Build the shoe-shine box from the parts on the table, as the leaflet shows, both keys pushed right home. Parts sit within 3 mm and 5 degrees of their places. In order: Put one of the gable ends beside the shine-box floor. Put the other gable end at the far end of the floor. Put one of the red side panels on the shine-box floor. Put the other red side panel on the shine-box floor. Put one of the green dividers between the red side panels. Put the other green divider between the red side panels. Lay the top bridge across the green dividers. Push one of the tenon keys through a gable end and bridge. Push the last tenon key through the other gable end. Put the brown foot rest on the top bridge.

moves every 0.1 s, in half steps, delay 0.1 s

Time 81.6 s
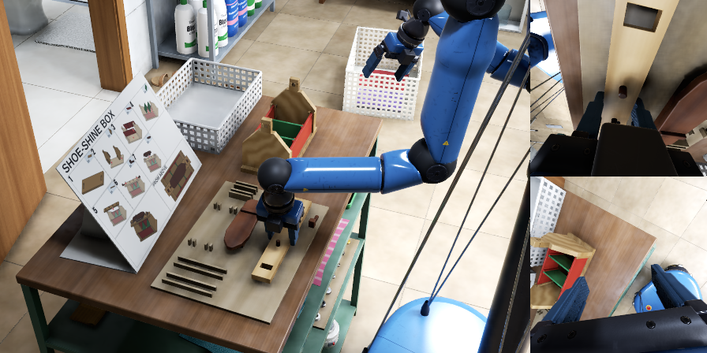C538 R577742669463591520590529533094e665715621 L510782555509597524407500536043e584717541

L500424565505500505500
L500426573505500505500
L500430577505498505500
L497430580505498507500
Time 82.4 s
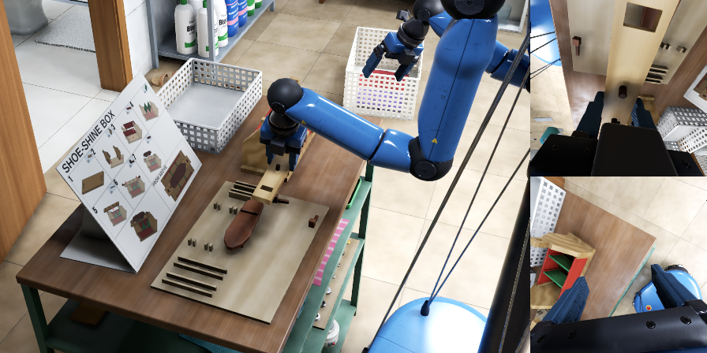C538 R577742669463591520590529533094e665715621 L510751587499596529407489534043e583717543

L499446590
L499458594
L500468598500500498500
L502478599499500496500
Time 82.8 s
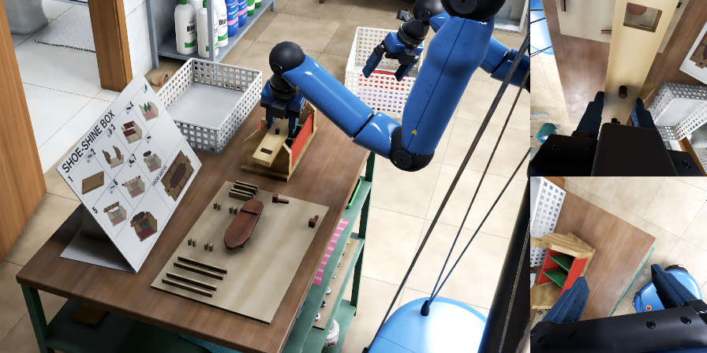C538 R577742669463591520590529533094e665715621 L509740607498595530407487534043e574716549

L503486601497500494500
L503494601497500493500
L503500601496500491500
L501504602496502491500
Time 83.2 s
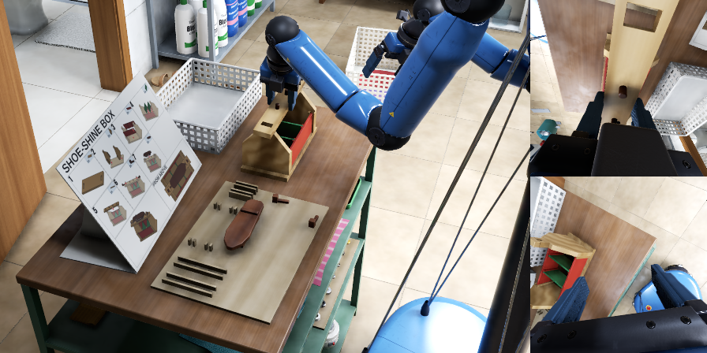C538 R577742669463591520590529533094e665715621 L510738629503596527406493534043e565711562

L502510597497502493500
L502522575497500494500
L501530547499500496500
L500520520
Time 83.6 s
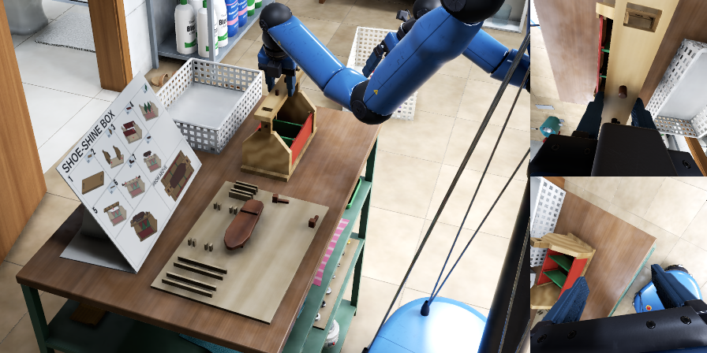C538 R577742669463591520590529533094e665715621 L510742648509597524406500535043e557704575

L500508502
L499500496500500500500
hold
hold
